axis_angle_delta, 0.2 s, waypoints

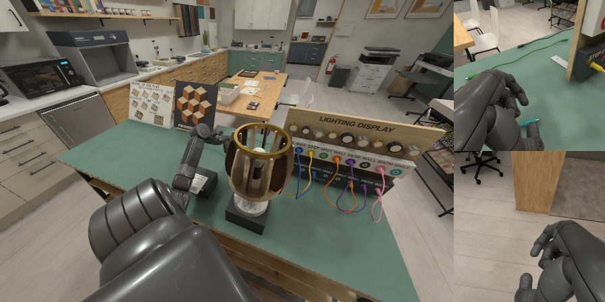R 563 -397 127, 42 31 -85, 33 -93 -17, 15, tips 17 26 106, 17 68 108, 6 43 74, -10 40 66, -22 39 60. L 438 495 104, 22 -51 -83, -96 -24 -10, 14, tips 17 -26 107, 17 -68 108, 6 -43 74, -10 -40 66, -21 -39 60. Base. Head 52 40. Camera 44 68 614, 47 60 -65, 79 -61 0

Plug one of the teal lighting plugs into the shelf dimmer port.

right position: 0.0 0.0 0.0; gripper: 1.5; thumb: 0.0 0.0 0.0; index: 0.0 0.0 0.0; middle: 0.0 0.0 0.0; ring: 0.0 0.0 0.0; little: 0.0 0.0 0.0
left position: 1.9 0.7 -4.9; rotation: 0.31 0.93 0.21 4.9; gripper: 1.4; thumb: 0.0 0.0 0.0; index: 0.0 0.0 0.0; middle: 0.0 -0.1 0.0; ring: 0.0 0.0 0.0; little: 0.0 0.0 0.0
base: 0.0 0.0 0.0
head: -0.1 0.0
